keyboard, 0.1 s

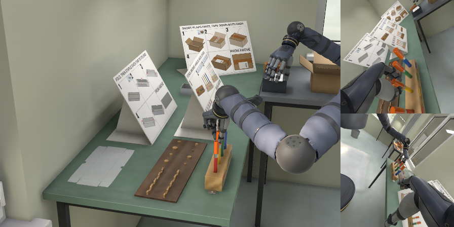R 445 595 1800, -13 98 -16, -58 -21 -79, 96, tips 15 -12 123, 21 106 124, 4 106 125, -13 107 122, -28 104 102. L 163 672 1412, 0 100 6, 18 6 -98, 9, tips 14 -36 123, 24 -60 124, 5 -60 123, -10 -43 56, -22 -42 51. Base. Camera 1618, 0 38 92, 100 0 0

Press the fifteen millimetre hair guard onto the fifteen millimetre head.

L> r7 x9 thumb 0 -1 -1 middle 0 1 -1
